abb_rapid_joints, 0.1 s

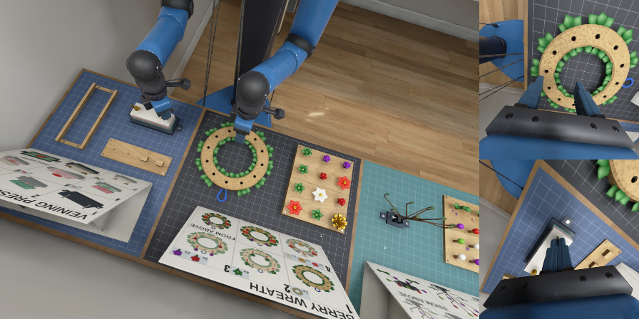R joints -23 8 101 0 -110 54, 446 -61 79, 0 0 -100, 52 85 0, 3. L joints -4 -8 123 0 -115 -73, 368 193 98, 0 0 -100, 98 22 0, 60. Torso joints 723. Base. Camera 693 300 758, -33 -9 -94, -50 86 9
T_ROB_R: MoveAbsJ [-22.9,7.9,101.4,0.1,-109.5,54.2], vmax, fine, tool0;
T_ROB_R: g_MoveTo 2.9;
T_ROB_L: MoveAbsJ [-4.4,-8.3,123.1,0.2,-114.6,-72.9], vmax, fine, tool0;
T_ROB_L: g_MoveTo 59.7;
Set_torso [722.5];
Set_base [0.0,0.0,0.0];

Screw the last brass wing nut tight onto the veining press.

T_ROB_R: MoveAbsJ [-22.9,7.6,101.2,0.1,-109.0,54.0], vmax, fine, tool0;
T_ROB_R: g_MoveTo 0.0;
Set_base [-0.1,0.1,0.0];
